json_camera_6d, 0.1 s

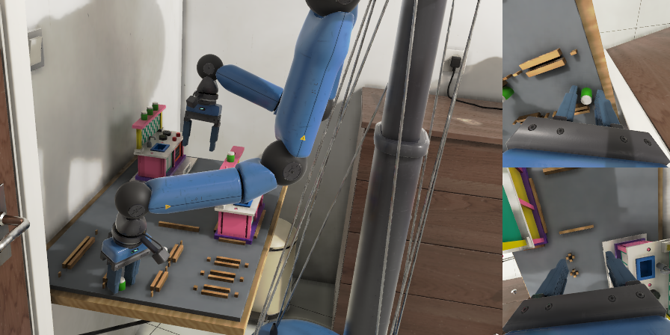R -152 -68 1662, -16 96 24, -97 -20 12, 70. L -283 249 1245, -23 83 51, -65 26 -71, 34. Base. Camera 1536, 7 -91 -40
{"right": {"position": [-0.152, -0.068, 1.662], "rotation": [-0.164, 0.215, -0.963, -0.973, -0.197, 0.122], "gripper": 0.070}, "left": {"position": [-0.283, 0.249, 1.245], "rotation": [0.726, 0.495, -0.477, -0.648, 0.262, -0.715], "gripper": 0.034}, "base": [0.000, 0.000, 0.000]}

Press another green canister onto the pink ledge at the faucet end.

{"right": {"position": [-0.153, -0.068, 1.662], "rotation": [-0.164, 0.214, -0.963, -0.973, -0.197, 0.122], "gripper": 0.070}, "left": {"position": [-0.285, 0.249, 1.245], "rotation": [0.727, 0.494, -0.477, -0.648, 0.263, -0.715], "gripper": 0.000}, "base": [0.000, 0.000, 0.000]}
